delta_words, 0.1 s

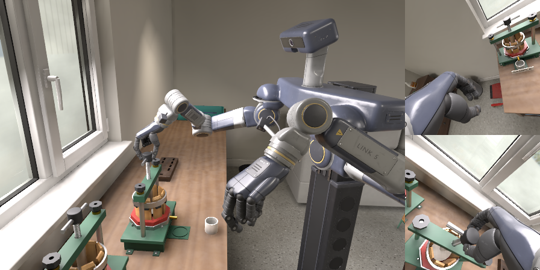R -204 400 962, 0 100 -2, -99 0 10, 28, tips 15 24 124, 23 67 125, 6 66 125, -10 43 56, -22 41 51. L 85 332 465, 0 100 0, 93 0 37, 16, tips 15 -31 125, 24 -63 125, 6 -63 125, -10 -41 66, -21 -39 60. Base. Camera 735, 0 31 95, 100 -1 0

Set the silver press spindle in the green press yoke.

R down 4 away 1 tipaway 0 close 15t503527491i498485495m500487495r500500500l500500500 L right 0 open 1t500499500i500500500m500499500r500500500l500500500
